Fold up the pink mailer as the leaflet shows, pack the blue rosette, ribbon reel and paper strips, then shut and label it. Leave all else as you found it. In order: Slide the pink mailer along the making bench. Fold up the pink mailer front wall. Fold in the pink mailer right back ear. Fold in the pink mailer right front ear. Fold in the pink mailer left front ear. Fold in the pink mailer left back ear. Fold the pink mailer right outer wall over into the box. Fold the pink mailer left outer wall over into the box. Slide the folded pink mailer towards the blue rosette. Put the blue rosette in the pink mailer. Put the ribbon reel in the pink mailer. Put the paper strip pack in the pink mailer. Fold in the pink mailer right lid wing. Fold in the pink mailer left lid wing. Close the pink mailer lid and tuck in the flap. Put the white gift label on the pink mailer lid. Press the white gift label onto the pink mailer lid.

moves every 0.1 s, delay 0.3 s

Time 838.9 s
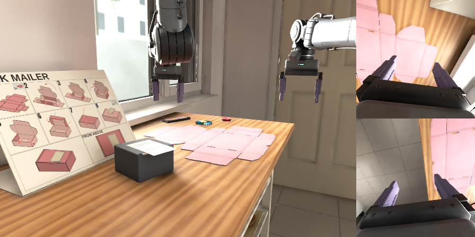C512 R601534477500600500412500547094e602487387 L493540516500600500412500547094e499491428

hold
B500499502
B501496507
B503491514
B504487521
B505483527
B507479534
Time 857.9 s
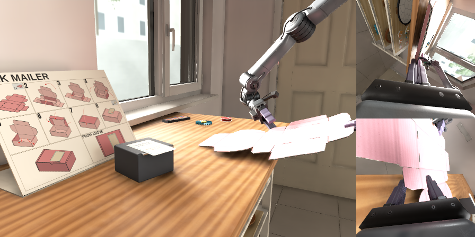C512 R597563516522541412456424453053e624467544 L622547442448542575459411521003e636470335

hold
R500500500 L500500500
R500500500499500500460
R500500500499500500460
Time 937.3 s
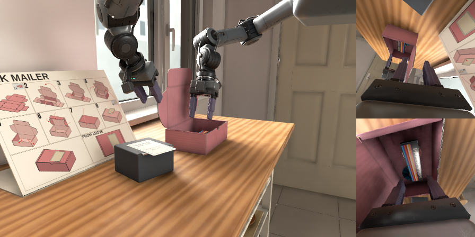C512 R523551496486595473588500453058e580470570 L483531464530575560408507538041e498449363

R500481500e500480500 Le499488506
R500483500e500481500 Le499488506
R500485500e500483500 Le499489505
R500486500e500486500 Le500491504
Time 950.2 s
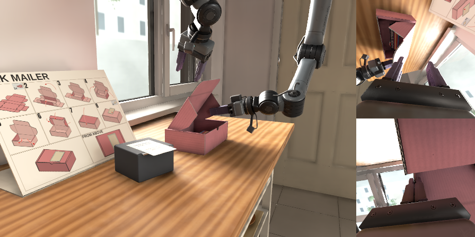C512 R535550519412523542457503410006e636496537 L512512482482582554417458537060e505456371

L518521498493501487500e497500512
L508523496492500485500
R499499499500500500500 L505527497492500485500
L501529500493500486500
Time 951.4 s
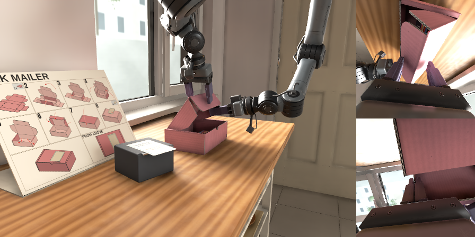C512 R535550519412523542457503410006e636496536 L523537494518593533411501546061e504466398

hold
hold
hold
L500501499500500500494
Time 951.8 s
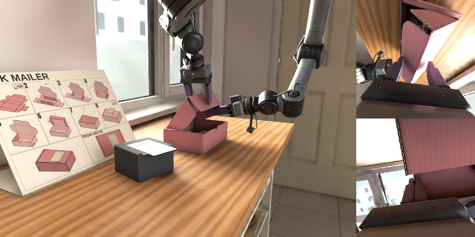C512 R535550519412523542457503410006e636496536 L522537494518593533411500546060e504467398

hold
R501500501 L500501499500500500494
hold
L501501499500500500494
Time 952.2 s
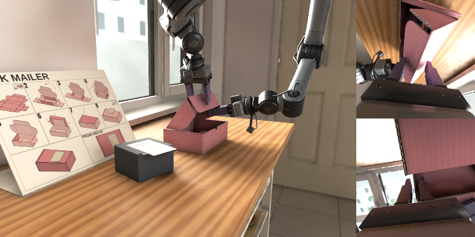C512 R535550519412523542457503410022e636496536 L522537494517593533411500546051e504467398

hold
hold
hold
hold
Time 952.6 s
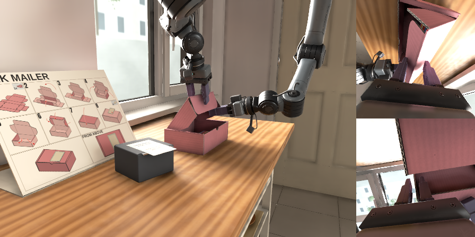C512 R535550519412523542457503410022e636496536 L522537494517593533411499546041e504467398

hold
R520491496e523498499 L500501500502500504500
R537482494499500499500e545495499 L500503500504500507500
R537478501496499497500e548489509 L501505500504500508500
R521476512493498496500e536484523 L499504500504500508500
R508482516490498494500 L496504500502499506500
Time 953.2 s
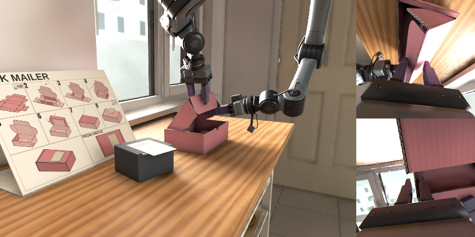C512 R537548518412523542457503410022e640495536 L522537494514593535411497546041e504467397

R501492509486497491500 L498503499501499504500
R496497504485497490500 L502507499504500507500
R495498504485497490500 L506511497506500512500
R497499503485496490500 L509513496507500514500
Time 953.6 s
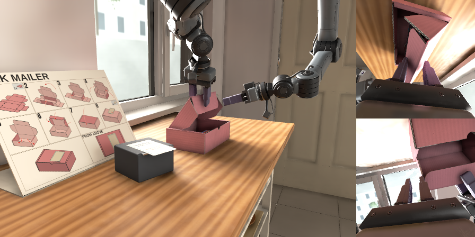C512 R549540521413534537460496409022e655489544 L522538494505592540412485546040e506468393

R497499504485496490500 L509514496508500514500
R496498504484497490500 L508513497508500514500
R497498503484497490500 L507514496507500514500
R498498503485496490500 L506514496507499514500
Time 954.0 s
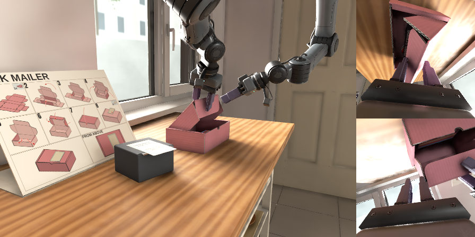C512 R547539523419553523462481409022e657482556 L524542493491588547416469544041e509470386

R497497503485496490500 L505515496508499514500
R497497502484496490500 L504515497508500514500
R497498501485496490500e486483520 L502514497507500514500e511514514
R493501492486496490500 L501509498504499509500
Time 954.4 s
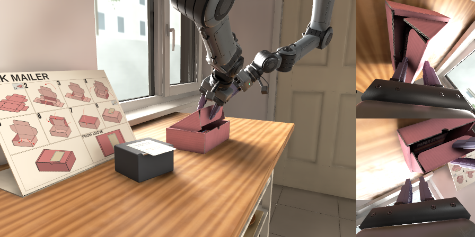C512 R545538524427568505463466414022e656473569 L528547492474579556425447539041e514473381

R488504482488497492500
R484509470493498495500 L499500499500500501500
R482514465 L499500499
R485516471499500500500
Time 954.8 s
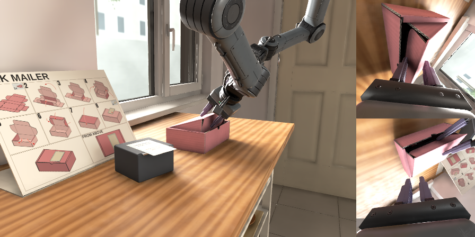C512 R543537524438577485461454421022e650467577 L529553491460567563436431533041e518478385

R492516482
R497510493
R499503498
hold
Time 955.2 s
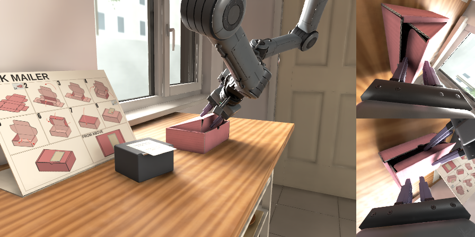C512 R536543511442579479460450423022e641476570 L529553491460567563436430533041e518478385

hold
L500500501500500500510
hold
hold
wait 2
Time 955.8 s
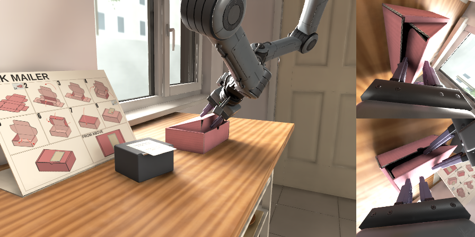C512 R536545509442578479460450423022e640478568 L529553490460567562436430533041e518478385

hold
L504493493
L512480479
R501506499 L514475465
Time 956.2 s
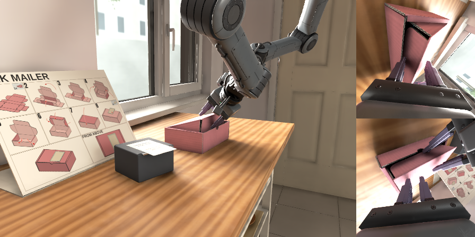C512 R535545509442578479460450423022e640478568 L529553491460567563436430533051e518478385

R503514498 L510481456
R504520498e499503497 L502489453501501501500
R503521499 L495495452502501503500
R501518500 L490500452503502505500e500476466
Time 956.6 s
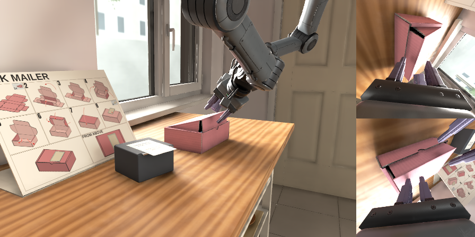C512 R536546509441578479460450423022e640478568 L533546482460567563436431533051e518476379

R501515500 L485504454504504508500e500475470
R500510500 L480506456505505509500e502476473
L481507455505505509500e503478477
R500496500501498499500 L481506454505504509500
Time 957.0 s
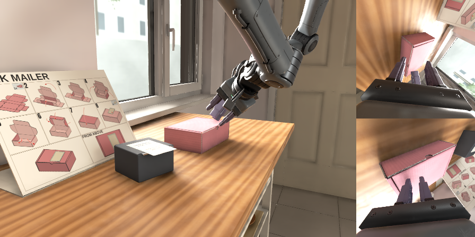C512 R537555508441578479460450423022e640480566 L531543459458562566441426533051e519466363

R500481501503494500500 L482506456505504509500
R499475502504490501500 L482507456505505510500
R498482503505487501500 L481506457505505510500
R497491502505484501500 L481506456505504509500
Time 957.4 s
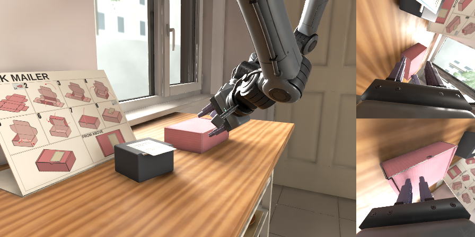C512 R537554508442579479462451422022e640480566 L522546439455551573454416530051e520457352

R498494502505484501500 L481506456505504509500e512502492
R499495503506484501500 L475509463504504507500e512504493
R499495502506484501500 L466512473502502505500
R497495503506484501500 L468510485
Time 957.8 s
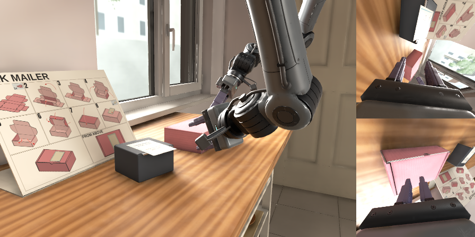C512 R536547509446580473480457412022e637476571 L514548420454538580469409526051e523454347

R498495504506484501500 L484505494
R499495503506484501500 L497502499500500500500
R499495502505484501500
R498495503505484501500
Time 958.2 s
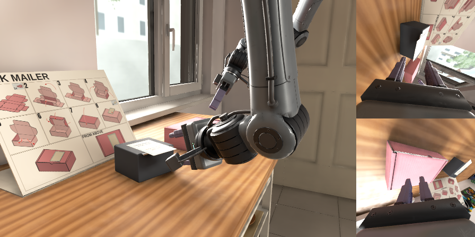C512 R535545511452581468503465406022e632473574 L501552409455533583476406524051e526456346

R498496503506484501500e486491506
R499496503506484501500e486491506
R499495503506484502500e486492505
R499496502505488501500e490494503
